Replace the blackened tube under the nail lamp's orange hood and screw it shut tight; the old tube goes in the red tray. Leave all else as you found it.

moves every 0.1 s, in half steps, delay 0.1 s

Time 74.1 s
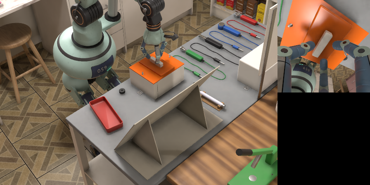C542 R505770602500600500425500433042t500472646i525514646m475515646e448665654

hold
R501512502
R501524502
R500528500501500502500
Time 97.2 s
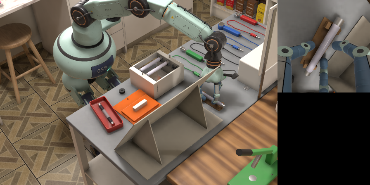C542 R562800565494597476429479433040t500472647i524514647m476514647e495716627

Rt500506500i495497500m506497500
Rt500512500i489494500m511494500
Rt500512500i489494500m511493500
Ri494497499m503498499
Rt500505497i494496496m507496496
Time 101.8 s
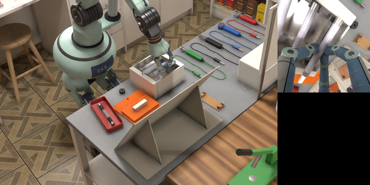C542 R514779594523597497567482428010t500480647i508505643m493506644e452668649

R497504499506496494500
R499508498504498495500
R500510500
R500510500
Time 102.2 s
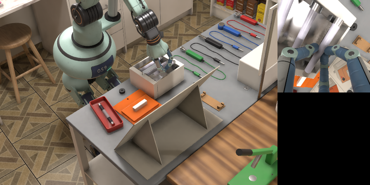C542 R514779594526597501568483429010t500480647i508505643m493506644e452668648

R500510500
R500510500
R500510500
R500510500
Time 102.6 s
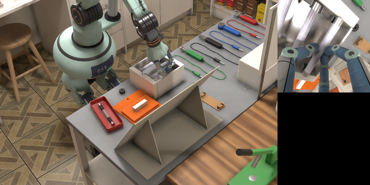C542 R514782594526597501568483429010t500480647i508505643m493506644e453669647

R500510500
R500510500
R500510500
R500510500
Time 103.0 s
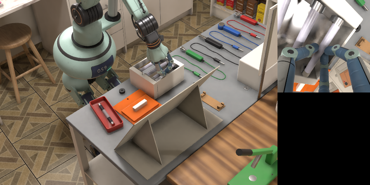C542 R514784594526597501568483429010t500480647i508505643m493506644e453669646

R500510500
hold
R500502500
hold
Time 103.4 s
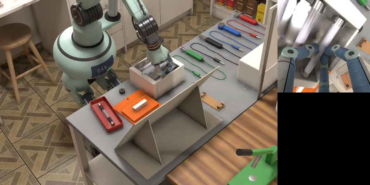C542 R514786594526597501568483429010t500480647i508506643m493506644e454670645

hold
Rt500511495i499496499m502495498
Rt500501500i499500500m501500500
Rt500498500i502501500m498501500
Rt500496500i504501500m496501500
Rt500493499i511504501m489505501
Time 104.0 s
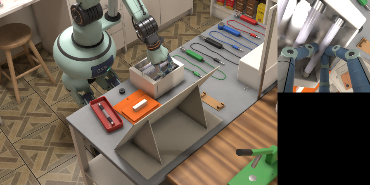C542 R514786594526597501568483429012t500479647i508507643m493507644e454670645

Ri514506502m485506502
Rt500499500i515506503m482507503
Ri507503502m482508504
R500498496i502501502m484509504
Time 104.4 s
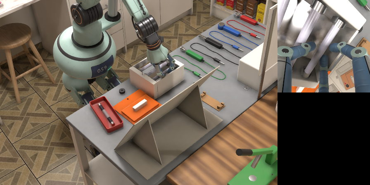C542 R514786595526597501568483429029t500473646i520512645m485508643e454670645

R501494494i499500501m485510504
R502486496498502504500m487510503
R503476498490504511500m490510503
R501474502484506517500t500503499i496498499m503504500
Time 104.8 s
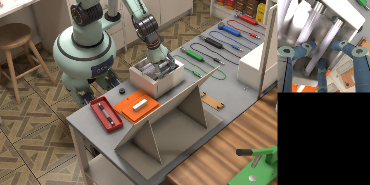C542 R514784595525597500568483428038t500474647i523513647m473510646e453669646

R496478509484508519500t500508497i490494496m515495496
R495486510486508516500t500513495i484491492m524488491
Rt500514494i483490491m522488490
Rt500493503i508505504m496503503
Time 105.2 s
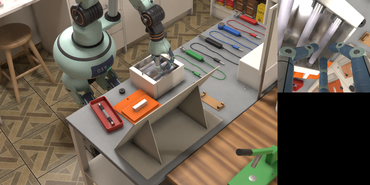C542 R513780596512598487566483427013t500484643i511506642m486507642e452667651

hold
Rt500496504i506503506m494503506
Rt500503501i499499502m501500502
Rt500505500m504498500
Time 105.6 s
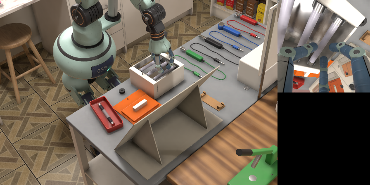C542 R513780596512599487566483427028t500478647i518511647m481511646e452667651

Rt500505500i495497500m504498500
Rt500505500i495497500m504497500
Rt500505500i495497499m504498500
Rt500505500i495497499m504497500
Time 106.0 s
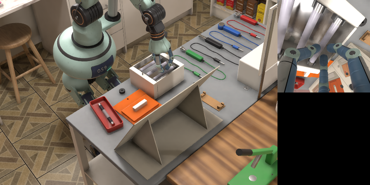C542 R513780596512599487566483427015t500485647i513507647m486508647e452667651

Rt500505500i495497500m505497500
Rt500505500
Rt500505500i496498500m505497500
Rt500505500i496498500m505497500
